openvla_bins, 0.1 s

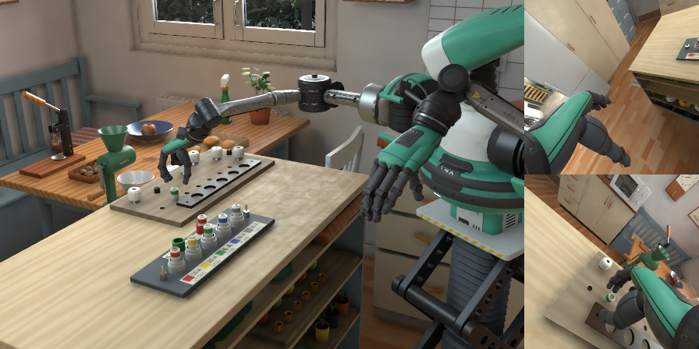R -235 11 1701, 2 92 38, -89 -16 42, 40, tips 15 19 124, 24 74 125, 7 74 125, -10 41 66, -22 40 59. L 224 48 1059, 2 93 38, 86 -21 47, 96, tips 15 12 123, 21 -106 124, 4 -106 125, -13 -107 122, -28 -104 102. Base. Camera 747, -2 -93 -38

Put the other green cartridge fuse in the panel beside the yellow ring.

124 127 137 129 124 125 107 128 128 128 128 128 128 128 128 128 128 128 128 128 128 128 128 128 128 128 128 128 255 128 128 128 128 128 128 128 128 128 128 128 128 128 128 128 128 128 128
